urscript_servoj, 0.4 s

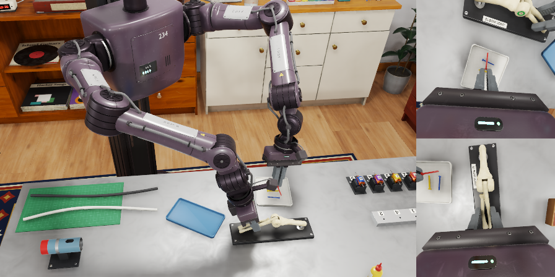R joints 94 19 -113 63 -50 14 88, 659 -73 43, 22 28 -93, 79 -61 0, 21. L joints 104 21 -126 76 -47 22 123, 604 90 50, 10 -23 -97, -49 -86 16, 5. Torso joints 676. Camera 1060 -628 927, -56 52 -65, 68 73 0
servoj([1.6382, 0.3327, -1.9749, 1.1034, -0.8775, 0.2519, 1.5363]) # right
rq_move(206) # right
servoj([1.8182, 0.3613, -2.2006, 1.3269, -0.8169, 0.3803, 2.1403]) # left
rq_move(244) # left
set_torso([0.676])

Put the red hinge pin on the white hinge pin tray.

servoj([1.6381, 0.3319, -1.9746, 1.1035, -0.8755, 0.2550, 1.5330]) # right
rq_move(219) # right
servoj([1.8180, 0.4055, -2.1820, 1.4332, -0.9337, 0.1970, 2.1646]) # left
rq_move(255) # left
